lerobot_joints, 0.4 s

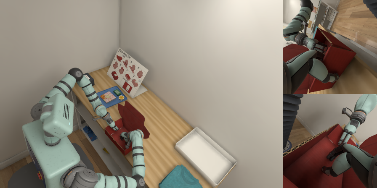R joints 54 35 -47 93 102 -80 -17, 468 -34 814, 0 1 -100, -4 100 1, 27, tips 12 20 104, 18 59 105, 4 61 105. L joints 111 51 -132 115 -17 -15 95, 470 95 831, 36 1 -93, -7 100 -2, 32, tips 12 -17 104, 17 -61 105, 4 -62 105. Torso joints 216. Base. Camera 4 -562 2012, 52 48 -70, 75 -65 11
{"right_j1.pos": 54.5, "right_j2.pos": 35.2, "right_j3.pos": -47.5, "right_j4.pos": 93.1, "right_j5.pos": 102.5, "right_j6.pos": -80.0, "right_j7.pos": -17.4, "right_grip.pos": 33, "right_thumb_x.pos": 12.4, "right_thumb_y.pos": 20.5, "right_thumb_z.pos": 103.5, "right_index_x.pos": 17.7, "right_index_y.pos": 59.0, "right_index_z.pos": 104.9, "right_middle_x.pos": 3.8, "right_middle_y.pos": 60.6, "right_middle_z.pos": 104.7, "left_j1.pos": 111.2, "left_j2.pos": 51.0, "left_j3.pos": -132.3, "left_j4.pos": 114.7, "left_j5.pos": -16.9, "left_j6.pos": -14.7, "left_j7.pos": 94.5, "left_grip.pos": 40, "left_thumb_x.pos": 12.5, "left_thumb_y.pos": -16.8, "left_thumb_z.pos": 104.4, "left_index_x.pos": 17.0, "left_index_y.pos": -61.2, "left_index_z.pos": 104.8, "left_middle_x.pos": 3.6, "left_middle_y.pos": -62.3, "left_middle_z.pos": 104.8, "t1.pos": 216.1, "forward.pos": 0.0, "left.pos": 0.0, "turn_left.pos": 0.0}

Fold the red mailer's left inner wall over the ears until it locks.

{"right_j1.pos": 54.0, "right_j2.pos": 35.0, "right_j3.pos": -47.7, "right_j4.pos": 92.6, "right_j5.pos": 101.9, "right_j6.pos": -79.8, "right_j7.pos": -18.1, "right_grip.pos": 35, "right_thumb_x.pos": 12.5, "right_thumb_y.pos": 19.3, "right_thumb_z.pos": 103.9, "right_index_x.pos": 17.8, "right_index_y.pos": 59.8, "right_index_z.pos": 105.6, "right_middle_x.pos": 3.8, "right_middle_y.pos": 60.3, "right_middle_z.pos": 105.4, "left_j1.pos": 110.2, "left_j2.pos": 51.6, "left_j3.pos": -133.4, "left_j4.pos": 118.1, "left_j5.pos": -16.0, "left_j6.pos": -25.1, "left_j7.pos": 93.1, "left_grip.pos": 10, "left_thumb_x.pos": 13.7, "left_thumb_y.pos": -27.8, "left_thumb_z.pos": 102.9, "left_index_x.pos": 17.0, "left_index_y.pos": -52.1, "left_index_z.pos": 104.0, "left_middle_x.pos": 3.7, "left_middle_y.pos": -55.7, "left_middle_z.pos": 104.8, "t1.pos": 215.6, "forward.pos": 0.0, "left.pos": 0.0, "turn_left.pos": 0.0}
